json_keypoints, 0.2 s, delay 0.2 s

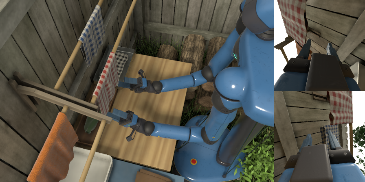R 582 163 294, 66 50 56, -60 -8 79, 56. L 553 350 290, 77 22 60, 60 9 -80, 56. Base. Camera 155 811 1423, 25 -47 -85, -91 -41 -5
{"right": {"points": [502.0, 103.0, 227.1, 604.7, 166.2, 263.5, 558.8, 159.9, 324.1]}, "left": {"points": [460.5, 323.8, 218.0, 575.7, 353.2, 259.6, 530.0, 346.6, 320.5]}, "base": [0.0, 0.0, 0.000]}

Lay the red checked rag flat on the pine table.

{"right": {"points": [498.6, 142.2, 245.4, 594.9, 204.2, 298.8, 537.4, 196.4, 352.8]}, "left": {"points": [460.8, 353.9, 233.2, 567.5, 386.1, 292.7, 510.3, 377.8, 347.0]}, "base": [-0.1, 0.0, 0.000]}
